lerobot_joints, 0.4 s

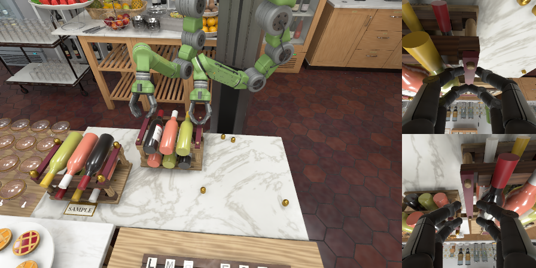R joints 4 -6 37 101 149 128 23, 556 -164 209, 49 22 -84, -42 91 0, 27, tips 18 -21 147, 18 21 147, -18 21 147, -18 -21 146. L joints -42 -27 52 96 98 128 98, 448 60 178, 56 27 -79, -43 90 1, 16, tips 18 17 146, 18 -15 145, -18 -6 143, -18 5 143. Torso joints 748. Base. Camera 1026 397 809, -60 -34 -73, -50 87 0
{"right_j1.pos": 3.7, "right_j2.pos": -5.5, "right_j3.pos": 36.9, "right_j4.pos": 100.9, "right_j5.pos": 149.2, "right_j6.pos": 128.3, "right_j7.pos": 23.1, "right_grip.pos": 21, "right_thumb_x.pos": 18.0, "right_thumb_y.pos": -21.5, "right_thumb_z.pos": 146.7, "right_index_x.pos": 18.4, "right_index_y.pos": 21.3, "right_index_z.pos": 146.7, "right_middle_x.pos": -18.4, "right_middle_y.pos": 21.4, "right_middle_z.pos": 146.6, "right_ring_x.pos": -18.4, "right_ring_y.pos": -21.2, "right_ring_z.pos": 146.5, "left_j1.pos": -42.2, "left_j2.pos": -27.2, "left_j3.pos": 52.5, "left_j4.pos": 96.2, "left_j5.pos": 98.0, "left_j6.pos": 128.2, "left_j7.pos": 97.9, "left_grip.pos": 13, "left_thumb_x.pos": 18.4, "left_thumb_y.pos": 17.3, "left_thumb_z.pos": 145.7, "left_index_x.pos": 18.4, "left_index_y.pos": -15.0, "left_index_z.pos": 145.5, "left_middle_x.pos": -18.4, "left_middle_y.pos": -5.7, "left_middle_z.pos": 142.9, "left_ring_x.pos": -18.4, "left_ring_y.pos": 5.2, "left_ring_z.pos": 142.7, "t1.pos": 747.9, "forward.pos": 0.0, "left.pos": 0.0, "turn_left.pos": 0.0}

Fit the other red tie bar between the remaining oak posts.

{"right_j1.pos": 3.7, "right_j2.pos": -5.5, "right_j3.pos": 36.9, "right_j4.pos": 100.9, "right_j5.pos": 149.3, "right_j6.pos": 128.3, "right_j7.pos": 23.1, "right_grip.pos": 21, "right_thumb_x.pos": 18.0, "right_thumb_y.pos": -21.4, "right_thumb_z.pos": 146.8, "right_index_x.pos": 18.4, "right_index_y.pos": 21.2, "right_index_z.pos": 146.7, "right_middle_x.pos": -18.4, "right_middle_y.pos": 21.6, "right_middle_z.pos": 146.6, "right_ring_x.pos": -18.4, "right_ring_y.pos": -20.6, "right_ring_z.pos": 146.8, "left_j1.pos": -42.1, "left_j2.pos": -27.3, "left_j3.pos": 51.8, "left_j4.pos": 96.4, "left_j5.pos": 98.5, "left_j6.pos": 127.5, "left_j7.pos": 98.5, "left_grip.pos": 9, "left_thumb_x.pos": 18.4, "left_thumb_y.pos": 18.2, "left_thumb_z.pos": 145.5, "left_index_x.pos": 18.4, "left_index_y.pos": -15.7, "left_index_z.pos": 145.2, "left_middle_x.pos": -18.4, "left_middle_y.pos": -6.5, "left_middle_z.pos": 142.7, "left_ring_x.pos": -18.4, "left_ring_y.pos": 6.0, "left_ring_z.pos": 142.6, "t1.pos": 747.9, "forward.pos": 0.0, "left.pos": -0.1, "turn_left.pos": 0.0}
